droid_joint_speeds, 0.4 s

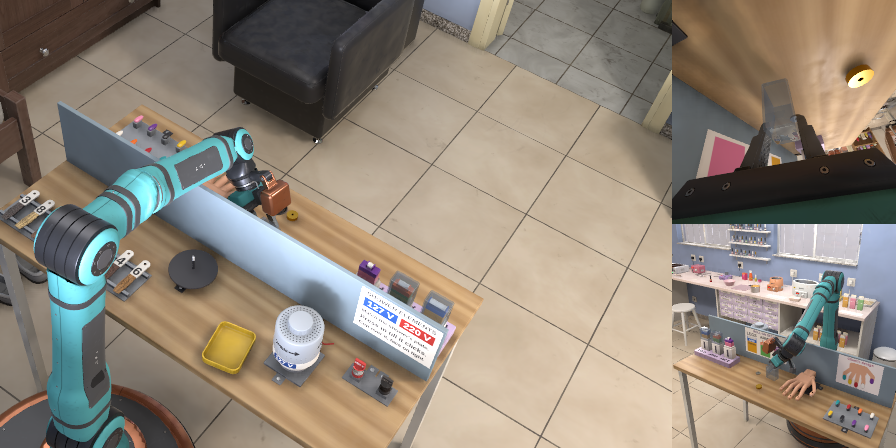R joints -5 2 111 -36 79 114, 632 -80 57, -9 -58 -81, 99 -14 0, 36. Base. Camera -483 -758 1583, 61 27 -75, 53 -84 13

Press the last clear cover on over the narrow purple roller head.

[0.00, -0.03, -0.07, 0.01, 0.08, -0.06, 0.74, 0.000, 0.000, 0.000]
